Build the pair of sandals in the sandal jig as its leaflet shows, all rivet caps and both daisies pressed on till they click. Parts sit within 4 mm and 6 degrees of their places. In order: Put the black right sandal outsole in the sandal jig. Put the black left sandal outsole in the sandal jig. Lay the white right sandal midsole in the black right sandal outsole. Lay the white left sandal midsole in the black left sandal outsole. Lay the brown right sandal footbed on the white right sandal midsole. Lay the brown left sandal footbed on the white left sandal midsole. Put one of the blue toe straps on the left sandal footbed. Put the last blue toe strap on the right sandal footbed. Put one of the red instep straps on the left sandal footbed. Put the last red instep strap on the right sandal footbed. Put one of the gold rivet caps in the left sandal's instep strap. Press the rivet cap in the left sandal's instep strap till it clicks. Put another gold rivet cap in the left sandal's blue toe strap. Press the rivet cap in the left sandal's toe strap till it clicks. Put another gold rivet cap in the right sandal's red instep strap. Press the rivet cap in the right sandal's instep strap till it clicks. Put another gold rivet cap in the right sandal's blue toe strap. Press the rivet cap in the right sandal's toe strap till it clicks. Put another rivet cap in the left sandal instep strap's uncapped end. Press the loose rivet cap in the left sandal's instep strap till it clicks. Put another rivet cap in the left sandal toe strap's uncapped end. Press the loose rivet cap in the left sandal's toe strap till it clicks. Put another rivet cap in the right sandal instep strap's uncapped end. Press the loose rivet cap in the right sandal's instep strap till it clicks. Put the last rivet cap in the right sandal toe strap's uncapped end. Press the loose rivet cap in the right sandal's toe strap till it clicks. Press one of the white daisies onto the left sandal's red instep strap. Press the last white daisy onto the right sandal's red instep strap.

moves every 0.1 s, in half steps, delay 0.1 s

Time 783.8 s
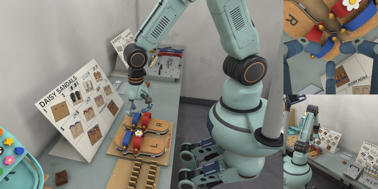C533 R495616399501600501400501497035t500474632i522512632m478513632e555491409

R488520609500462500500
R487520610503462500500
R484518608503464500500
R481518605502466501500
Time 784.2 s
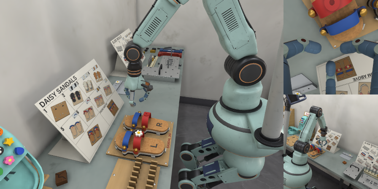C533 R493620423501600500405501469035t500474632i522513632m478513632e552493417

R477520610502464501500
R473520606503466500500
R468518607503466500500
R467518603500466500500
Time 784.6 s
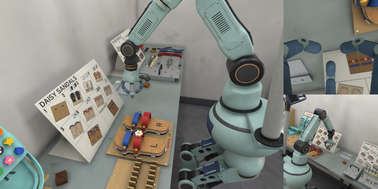C533 R488624447500600500416500445035t500474632i522513632m478513632e547499427

R462518602502468501500
R458516601502468501500
R456516600503468500500
R454516600503470500500
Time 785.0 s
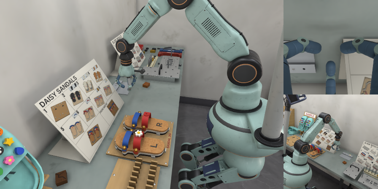C533 R480628470500600500433500426035t500474632i522513632m478513632e540508438

R453516597502470501500
R453516597502470501500
R455516598502470501500
R455518598502470501500
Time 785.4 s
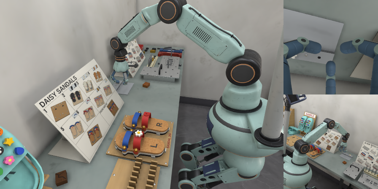C533 R470631492501600500452500413035t500474632i522513632m478513632e533522449

R452522599502470501500
R456524588502472501500
R468532565502478501500
R482536537500488503500
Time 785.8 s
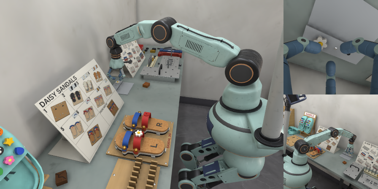C533 R461636512501600500472500404035t500474632i522513632m478513632e528546461

R490524518
R496508505
hold
hold
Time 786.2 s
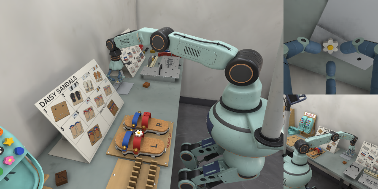C533 R459640516500600500475500403035t500474632i522513632m478513632e527558465

R500514500503498500500
R500528500
R500528500
R500520500
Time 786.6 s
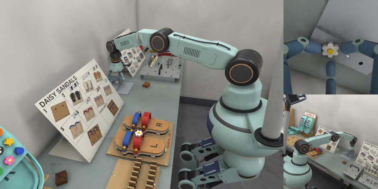C533 R460644516500600501476501403035t500474632i522513632m478513632e527559464

R500510500
hold
hold
Rt500505500i496498500m504498500
hold
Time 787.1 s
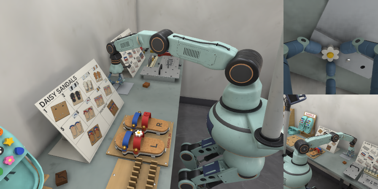C533 R459646516500600501476501403035t500474632i522513632m478513632e526560464

Rt500505500m504498500
Rt500499500i500499500m501500500
Rt500501499i497498498m503498498
hold
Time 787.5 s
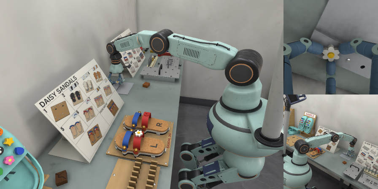C533 R459645516500600501476501403030t500477633i520511633m480512633e526560464

Rt500503499i496498498m504498498
hold
hold
R500490500t500502499
R501478498
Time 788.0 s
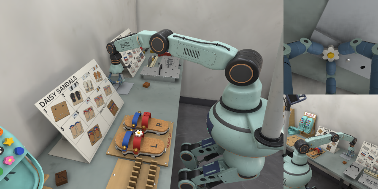C533 R460645516500600501476501403028t500478632i519511632m481511632e526560464

R504470493500504500500
R508466481500508500500
R519466453500520500500
R533468425500530500500
